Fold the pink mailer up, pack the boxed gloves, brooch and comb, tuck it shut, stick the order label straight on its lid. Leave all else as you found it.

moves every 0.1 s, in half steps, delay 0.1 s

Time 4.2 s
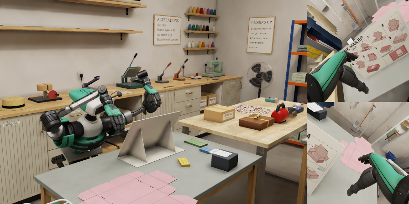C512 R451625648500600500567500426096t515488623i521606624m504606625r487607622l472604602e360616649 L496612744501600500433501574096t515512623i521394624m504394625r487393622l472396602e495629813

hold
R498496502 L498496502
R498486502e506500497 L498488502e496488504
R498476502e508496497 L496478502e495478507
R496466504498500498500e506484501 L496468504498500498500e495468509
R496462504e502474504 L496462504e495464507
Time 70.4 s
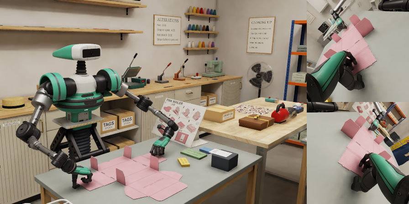C512 R416684593509599508570488571021t517522606i517572607m507543574r490540566l479539559e338627625 L509683689492599491570512570022t516479606i517428608m507456574r490460566l479461560e486618773

hold
R505502506 L495502494
R509502511t500499501 L493502491500498500500t501500500
R511502513 L489502487
R511502513 L489502489
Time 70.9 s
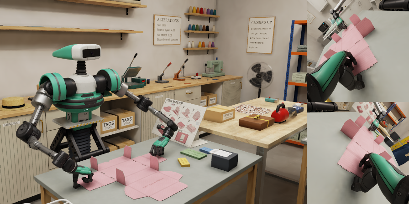C512 R417684594508599508570488571022t517521606i517572607m507543574r490540566l479539559e338628626 L508683688492599491569512571022t517479606i517428608m507456574r490460566l479461560e486618773

R513502513t500499501 L489500487t500500501
R511502513 L489500489
R509504511t499501501 L491502491
L491504493
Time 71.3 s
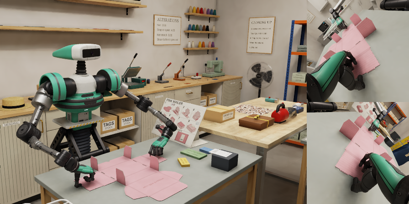C512 R418684596508599508570489571025t517518607i517572607m507543574r490540566l479539559e338628626 L507683687493599492569511571024t517481608i517428608m507456574r490460566l479461560e486619773

R507506507 Lt499497499
Rt500505499
R507506507502498500500 L493504493t499496498
R507502507500498500500t500506498 L493500493502500500500t499495498
R507498507498498502500t500507498 L493496493t499494498
R507494507496500504500 L493492493504500498500
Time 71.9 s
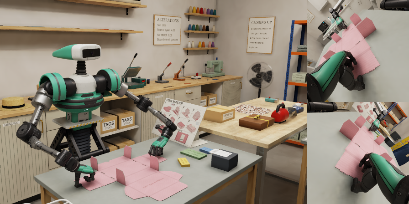C512 R418684596508599507570489571026t517517608i517572607m507543574r490540566l479539559e338628626 L507683686493599493569510572025t517482607i517428608m507456574r490460566l479461560e486619773

R507490507496500504500t500508497 L493488493504500496500t499493498
R507486509496500504500t500509497 L491484493505500493500t499493497
R507484509494498505500t499510496 L491484491506500495500t499492497
R509480511494498505500 L489480489504502496500
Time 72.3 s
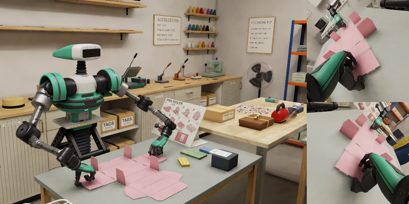C512 R418682596504600504570494571025t517518608i517572607m507543574r490540566l479539559e338628625 L507681686496600496569505572025t516482608i517428608m507456574r490460566l479461560e487617773

R513476513t500510496 L487476487502502498500t500491496
R516472517502500498500 L485472485498502502500
R518470518507500493500 L482470482495500507500t500490495
R520474522509498491500t499510496 L478472478491500509500t500490495
